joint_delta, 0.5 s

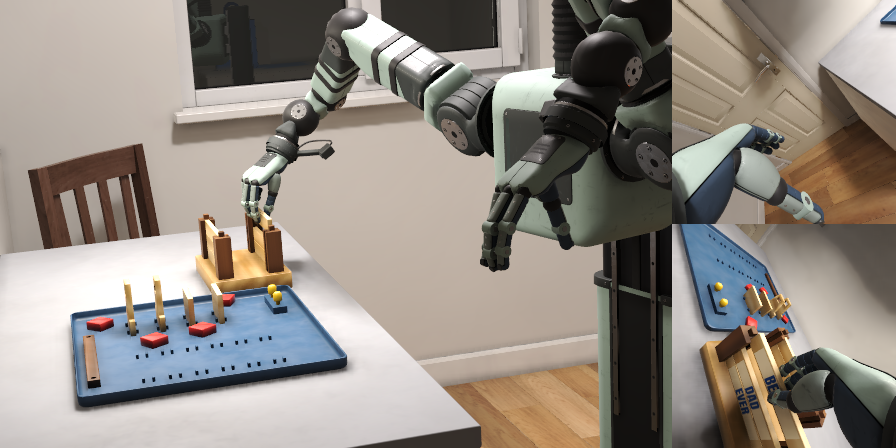R joints 153 54 -87 78 -75 -19 -53, 257 -644 117, 8 -4 -100, 98 17 7, 7, tips 11 32 105, 21 57 107, 3 47 105, -8 34 56. L joints 155 -13 -59 120 -56 -12 -13, 437 351 266, 0 0 -100, -100 0 0, 81, tips 13 10 103, 18 -89 104, 3 -89 105, -11 -90 102. Torso joints 683. Base. Camera 1144 1218 554, -48 -85 -22, -86 50 -7

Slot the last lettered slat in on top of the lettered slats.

R489520517492510503492493t498508498i500499500m501493497r500500499 B500500500
